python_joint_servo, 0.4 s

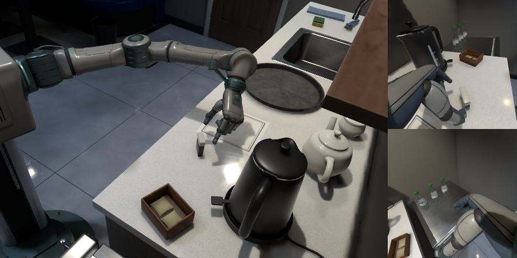R joints 141 47 84 108 64 104 -89, 498 -72 297, 33 58 -75, 70 -68 -21, 93, tips 15 -10 122, 21 103 119, 4 105 123, -13 105 119, -28 101 98. L joints 111 68 74 47 102 112 105, 533 477 86, -24 -40 -88, -86 50 0, 45, tips 15 -4 122, 15 -91 122, 7 -37 87, -9 -31 78, -19 -32 70. Torso joints 716. Camera 925 -83 673, -48 58 -65, 71 70 11
right.servo_j([2.463, 0.816, 1.474, 1.885, 1.117, 1.811, -1.546])
right.gripper.move(0.093)
right.move_thumb(0.015, -0.010, 0.122)
right.move_index(0.021, 0.103, 0.119)
right.move_middle(0.004, 0.105, 0.123)
right.move_ring(-0.013, 0.105, 0.119)
right.move_little(-0.028, 0.101, 0.098)
left.servo_j([1.944, 1.193, 1.287, 0.824, 1.772, 1.948, 1.830])
left.gripper.move(0.045)
left.move_thumb(0.015, -0.004, 0.122)
left.move_index(0.015, -0.091, 0.122)
left.move_middle(0.007, -0.037, 0.087)
left.move_ring(-0.009, -0.031, 0.078)
left.move_little(-0.019, -0.032, 0.070)
torso.move(0.716)

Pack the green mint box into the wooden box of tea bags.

left.servo_j([1.828, 1.119, 1.249, 0.715, 1.839, 2.082, 1.628])
left.gripper.move(0.044)
left.move_middle(0.007, -0.036, 0.086)
left.move_little(-0.018, -0.032, 0.071)
